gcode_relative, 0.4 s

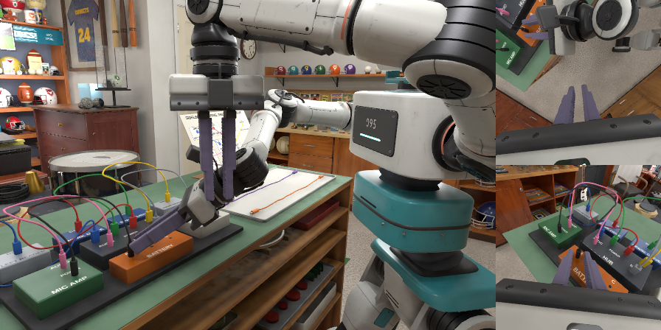R 659 115 79, 82 -4 -58, -5 -100 0, 24. L 509 259 227, -1 8 -100, -99 -14 0, 16. Base. Camera 520 734 380, -11 -97 -23, -99 11 1

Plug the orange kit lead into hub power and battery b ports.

T1 G91 G1 X-35.1 Y-17.2 Z61.6 A0.1 B3.5 C3.3 S24.4
T2 G91 G1 X-8.9 Y-19.2 Z-0.4 A3.6 B0.5 C-1.3 S16.5
